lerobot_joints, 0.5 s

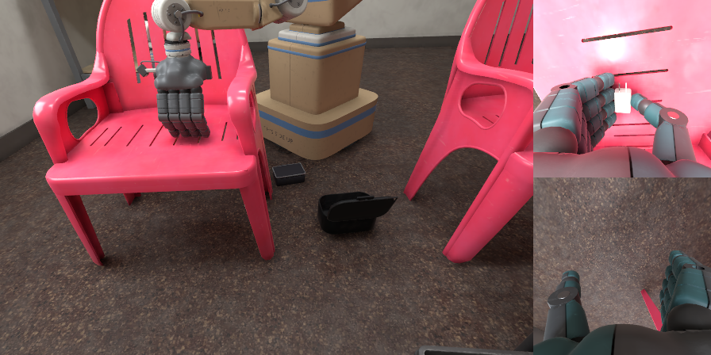R joints 50 15 72 14 -100 -80, 661 -243 302, 0 0 -100, 0 100 0, 156, tips 0 -96 181, 43 93 184, 14 93 184, -14 93 184, -43 93 184. L joints 76 20 41 15 -93 50, 792 259 402, 4 4 -100, -72 -69 -6, 26, tips 0 28 180, 43 -24 183, 14 -24 183, -14 -24 183, -43 -24 183. Torso joints 94. Camera 1092 953 743, -50 -63 -59, -76 65 -4
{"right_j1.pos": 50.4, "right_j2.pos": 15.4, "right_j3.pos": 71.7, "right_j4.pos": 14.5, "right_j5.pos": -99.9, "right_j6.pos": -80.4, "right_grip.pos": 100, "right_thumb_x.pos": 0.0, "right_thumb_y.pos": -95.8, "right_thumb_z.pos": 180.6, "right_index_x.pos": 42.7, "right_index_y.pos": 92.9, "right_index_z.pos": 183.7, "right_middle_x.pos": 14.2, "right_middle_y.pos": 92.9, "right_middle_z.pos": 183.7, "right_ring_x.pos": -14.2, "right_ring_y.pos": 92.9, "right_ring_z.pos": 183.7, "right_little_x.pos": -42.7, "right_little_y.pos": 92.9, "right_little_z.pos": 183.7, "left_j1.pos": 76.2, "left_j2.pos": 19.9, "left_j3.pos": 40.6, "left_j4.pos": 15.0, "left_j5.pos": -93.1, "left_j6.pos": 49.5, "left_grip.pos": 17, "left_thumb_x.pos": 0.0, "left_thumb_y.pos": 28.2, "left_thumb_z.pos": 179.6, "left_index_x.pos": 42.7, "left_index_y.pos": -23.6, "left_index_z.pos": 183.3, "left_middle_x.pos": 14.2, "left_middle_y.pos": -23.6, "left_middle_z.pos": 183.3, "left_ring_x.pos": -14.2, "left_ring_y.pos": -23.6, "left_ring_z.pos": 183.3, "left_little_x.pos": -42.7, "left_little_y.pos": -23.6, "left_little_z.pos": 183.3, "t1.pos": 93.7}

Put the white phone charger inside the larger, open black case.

{"right_j1.pos": 50.3, "right_j2.pos": 15.4, "right_j3.pos": 71.7, "right_j4.pos": 14.5, "right_j5.pos": -99.9, "right_j6.pos": -80.4, "right_grip.pos": 100, "right_thumb_x.pos": 0.0, "right_thumb_y.pos": -95.8, "right_thumb_z.pos": 180.6, "right_index_x.pos": 42.7, "right_index_y.pos": 92.8, "right_index_z.pos": 183.7, "right_middle_x.pos": 14.2, "right_middle_y.pos": 92.8, "right_middle_z.pos": 183.7, "right_ring_x.pos": -14.2, "right_ring_y.pos": 92.8, "right_ring_z.pos": 183.7, "right_little_x.pos": -42.7, "right_little_y.pos": 92.8, "right_little_z.pos": 183.7, "left_j1.pos": 76.8, "left_j2.pos": 21.7, "left_j3.pos": 46.5, "left_j4.pos": 16.7, "left_j5.pos": -99.6, "left_j6.pos": 49.6, "left_grip.pos": 7, "left_thumb_x.pos": 0.0, "left_thumb_y.pos": 8.9, "left_thumb_z.pos": 172.6, "left_index_x.pos": 42.7, "left_index_y.pos": -15.5, "left_index_z.pos": 180.3, "left_middle_x.pos": 14.2, "left_middle_y.pos": -14.0, "left_middle_z.pos": 180.5, "left_ring_x.pos": -14.2, "left_ring_y.pos": -14.0, "left_ring_z.pos": 180.5, "left_little_x.pos": -42.7, "left_little_y.pos": -15.5, "left_little_z.pos": 180.3, "t1.pos": 93.8}
